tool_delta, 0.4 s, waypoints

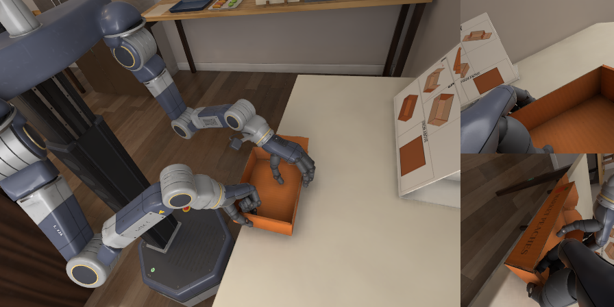R -53 570 304, 40 83 -39, 45 20 87, 1, tips 16 37 123, 16 61 124, 7 44 64, -10 43 56, -22 42 51. L 69 575 412, 13 93 -35, -89 26 37, 55, tips 15 -12 123, 21 -82 125, 4 -83 125, -12 -84 122, -28 -86 109. Base. Camera 600, -14 72 68, 98 19 0

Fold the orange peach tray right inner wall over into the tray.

R499501500500500500499t502528488i505475490m500500501r500499500l501500501 L498504510500500500506t497505500i500501500m500501500r500500500l500501500 B500500500
